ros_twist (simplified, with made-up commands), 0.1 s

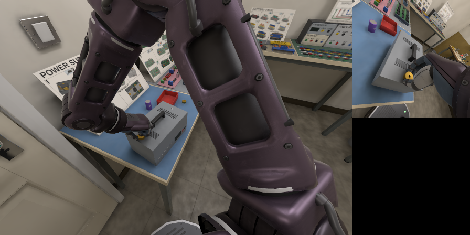R 408 -78 127, -1 0 -100, 16 -99 0, 16, tips 14 26 104, 21 54 106, 5 54 105, -8 34 50, -18 33 45. Base. Head -31 46. Camera 120 -42 483, 60 -36 -72, -51 -86 0

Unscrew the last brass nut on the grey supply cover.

twist: {linear: {x: 0.000, y: 0.000, z: 0.000}, angular: {x: 0.04, y: -0.02, z: 1.46}}
gripper: {position: 0.001}
thumb: {thumb_x: 0.000, thumb_y: 0.000, thumb_z: 0.000}
index: {index_x: 0.000, index_y: 0.000, index_z: 0.000}
middle: {middle_x: 0.000, middle_y: 0.000, middle_z: 0.000}
ring: {ring_x: 0.000, ring_y: 0.000, ring_z: 0.000}
little: {little_x: 0.000, little_y: 0.000, little_z: 0.000}
cmd_vel: {linear: {x: 0.000, y: 0.000}, angular: {z: 0.00}}
head: {pan: 0.00, tilt: 0.00}
